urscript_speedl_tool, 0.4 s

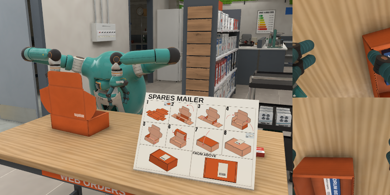R -533 358 1548, -2 100 -8, 47 8 88, 126, tips 0 -75 146, 12 74 147, -12 74 147. L -159 371 1426, -1 100 0, -75 -1 -66, 75, tips 0 47 145, 12 -46 147, -12 -45 147. Base. Camera 501, 0 24 97, 100 1 0

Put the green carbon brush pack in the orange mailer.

speedl(in_tool([0.000, 0.000, 0.000, 0.00, 0.00, 0.00]), a=5) # right
rq_move(1) # right
set_thumb([0.000, 0.000, 0.000]) # right
set_index([0.000, 0.000, 0.000]) # right
set_middle([0.000, 0.000, 0.000]) # right
speedl(in_tool([0.119, -0.178, 0.027, -0.01, 0.00, 0.37]), a=5) # left
rq_move(102) # left
set_thumb([0.000, 0.000, 0.000]) # left
set_index([0.000, 0.000, 0.000]) # left
set_middle([0.000, 0.000, 0.000]) # left
set_base([0.000, 0.000, 0.000])
